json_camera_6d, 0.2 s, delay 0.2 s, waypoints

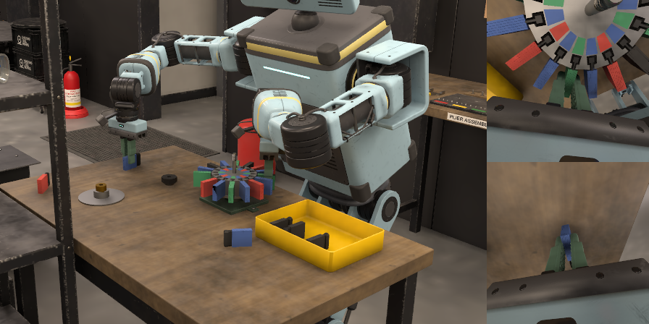R -336 -9 2032, -2 95 33, -82 -20 54, 11. L 64 47 1788, -3 95 33, 6 -32 94, 11. Base. Camera 682, 2 -95 -32
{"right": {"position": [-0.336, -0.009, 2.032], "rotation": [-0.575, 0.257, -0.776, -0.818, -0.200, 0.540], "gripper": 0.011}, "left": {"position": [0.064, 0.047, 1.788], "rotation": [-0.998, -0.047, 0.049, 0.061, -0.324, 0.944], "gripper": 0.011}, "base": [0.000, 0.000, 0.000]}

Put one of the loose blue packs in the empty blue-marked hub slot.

{"right": {"position": [-0.336, -0.010, 2.032], "rotation": [-0.567, 0.252, -0.784, -0.824, -0.196, 0.532], "gripper": 0.000}, "left": {"position": [0.064, 0.047, 1.788], "rotation": [-0.999, -0.039, 0.036, 0.047, -0.327, 0.944], "gripper": 0.021}, "base": [0.000, 0.000, 0.000]}
